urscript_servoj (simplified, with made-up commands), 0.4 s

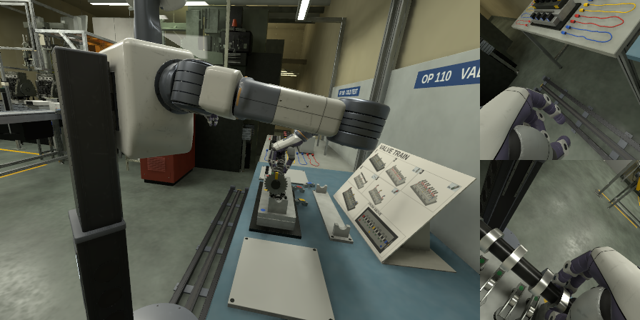R joints 77 52 -83 99 119 -84 -88, 447 -193 1021, 1 2 -100, -66 75 1, 16, tips 15 31 124, 25 63 126, 5 62 125, -10 43 56, -22 42 51. L joints 75 78 -70 110 60 -72 52, 547 420 1102, 0 0 -100, -95 -30 0, 0, tips 16 -48 121, 21 -80 125, 6 -43 74, -10 -40 66, -22 -39 59. Torso joints 781. Base. Camera -187 -659 1270, 65 71 -28, 75 -66 7
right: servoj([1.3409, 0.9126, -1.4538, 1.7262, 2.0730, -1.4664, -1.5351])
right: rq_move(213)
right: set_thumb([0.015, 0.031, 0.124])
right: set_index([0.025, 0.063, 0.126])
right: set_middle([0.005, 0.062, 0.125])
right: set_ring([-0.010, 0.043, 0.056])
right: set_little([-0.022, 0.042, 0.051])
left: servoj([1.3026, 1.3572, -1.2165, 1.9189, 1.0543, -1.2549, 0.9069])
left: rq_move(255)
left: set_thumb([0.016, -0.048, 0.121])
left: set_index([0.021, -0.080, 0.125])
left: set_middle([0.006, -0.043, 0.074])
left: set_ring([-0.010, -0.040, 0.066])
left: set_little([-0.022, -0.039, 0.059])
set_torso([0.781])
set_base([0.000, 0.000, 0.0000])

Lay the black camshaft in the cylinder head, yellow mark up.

right: servoj([1.3216, 0.9152, -1.4448, 1.7191, 2.0741, -1.4762, -1.6074])
right: rq_move(253)
right: set_thumb([0.018, 0.055, 0.115])
right: set_index([0.021, 0.047, 0.120])
right: set_middle([0.006, 0.050, 0.119])
right: set_ring([-0.010, 0.043, 0.055])
right: set_little([-0.021, 0.041, 0.051])
left: servoj([1.3012, 1.3639, -1.2165, 1.9241, 1.0553, -1.2510, 0.9076])
left: set_index([0.021, -0.081, 0.125])
left: set_middle([0.006, -0.043, 0.075])
left: set_little([-0.021, -0.039, 0.059])
set_base([0.000, 0.000, 0.0001])
